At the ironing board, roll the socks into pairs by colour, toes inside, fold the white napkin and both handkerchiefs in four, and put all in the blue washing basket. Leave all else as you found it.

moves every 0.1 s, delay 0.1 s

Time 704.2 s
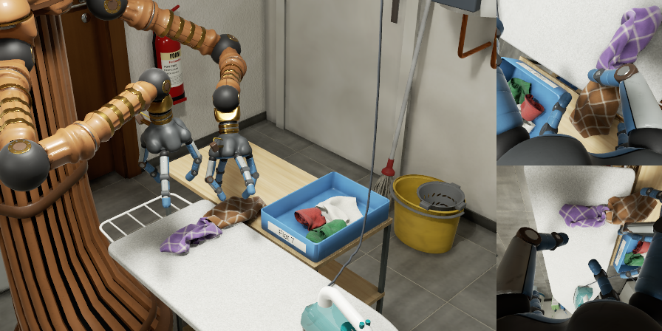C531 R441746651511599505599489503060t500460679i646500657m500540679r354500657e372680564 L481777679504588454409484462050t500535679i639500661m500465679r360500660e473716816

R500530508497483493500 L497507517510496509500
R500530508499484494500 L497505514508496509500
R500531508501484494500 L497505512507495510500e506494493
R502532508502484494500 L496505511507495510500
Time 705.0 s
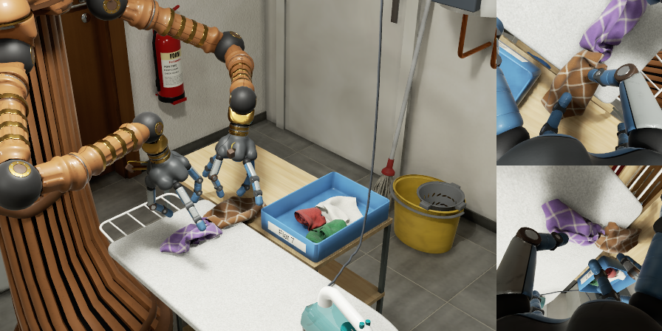C531 R444774659524596516581471551060t500460679i646500657m500540679r354500657e365693565 L478782690482595474423469444050t500535679i639500661m500465679r360500660e476713812

R503523507502488496500e496508501 L496502507505497508500
R502516505502492497500e497506501 L497501504503497505500
R501509504501495498500e499503500 L498501502502498503500
hold
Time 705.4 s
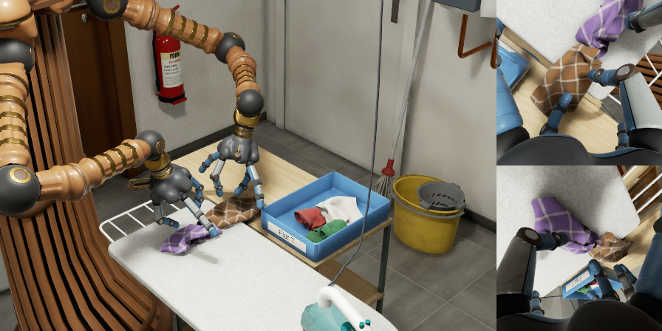C531 R446782661526594522572466561060t500460679i646500657m500540679r354500657e364696566 L476783692474594478429466439050t500535679i639500661m500465679r360500660e476714811

R499500501
hold
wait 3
L500499502
hold
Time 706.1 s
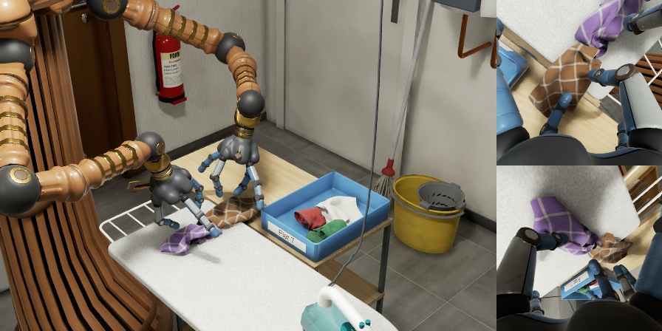C531 R446782661526594522572466561060t500460679i646500657m500540679r354500657e364696566 L476783693474594478429466439050t500535679i639500661m500465679r360500660e476714811

hold
Lt500498500m500502500
Lt500492502m500506501
Lt500492502
Lt500492501m500506500
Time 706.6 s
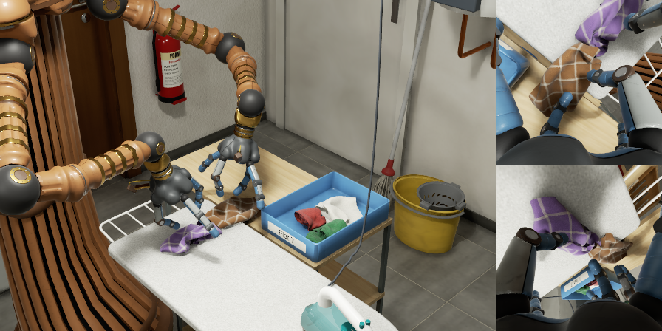C531 R446782661526594522572466561060t500460679i646500657m500540679r354500657e364696566 L477783693474594478429466439040t500529680i639500661m500469680r360500660e476714811

Lt500492501m500506500
Lt500492500m500506500
Lt500490499m500506500
Lt500491498m500506500
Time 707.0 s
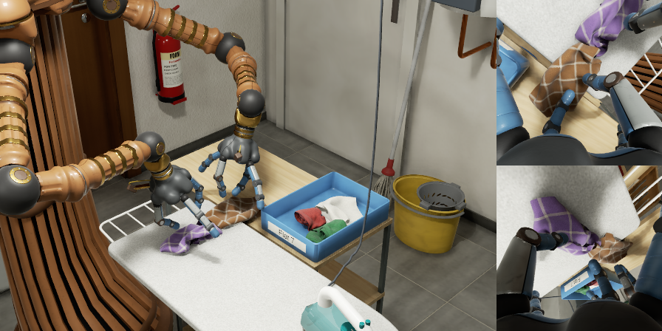C531 R446782661526594522572466561060t500460679i646500657m500540679r354500657e364696566 L477783693474594478429466439023t500519681i639500661m500476680r360500660e476714811

Lm500506500
Lt500497499m500506500
Lm500506500
Lm500507499
